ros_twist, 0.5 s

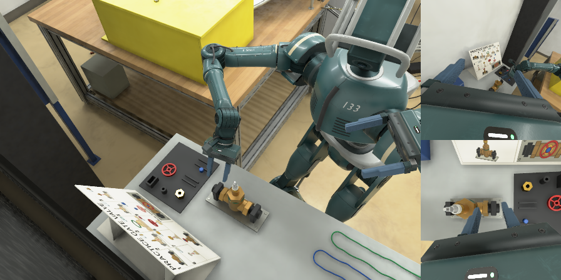R 496 -81 144, 40 26 -88, 58 -81 3, 46. L 297 224 497, 85 -46 -26, -48 -88 -3, 110. Base. Camera 716 440 1077, -23 -56 -79, -87 49 -10

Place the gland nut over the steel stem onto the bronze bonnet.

right_twist: {linear: {x: 0.159, y: -0.097, z: -0.099}, angular: {x: -0.38, y: 0.51, z: 0.19}}
right_gripper: {position: 0.046}
left_twist: {linear: {x: 0.000, y: 0.000, z: 0.000}, angular: {x: 0.00, y: 0.00, z: 0.00}}
left_gripper: {position: 0.110}
cmd_vel: {linear: {x: 0.000, y: 0.000}, angular: {z: 0.000}}
